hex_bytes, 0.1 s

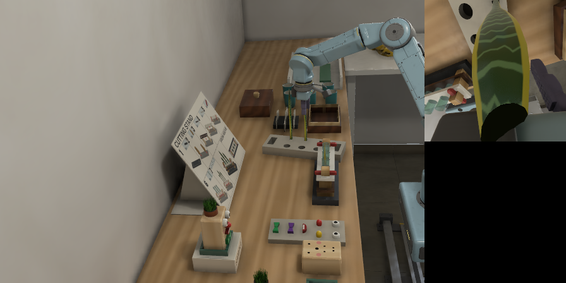R 261 794 1707, 0 100 0, 40 0 92, 44. Camera 959, -5 46 89, 99 11 0

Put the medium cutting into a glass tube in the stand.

8008008008037FD81D9F9
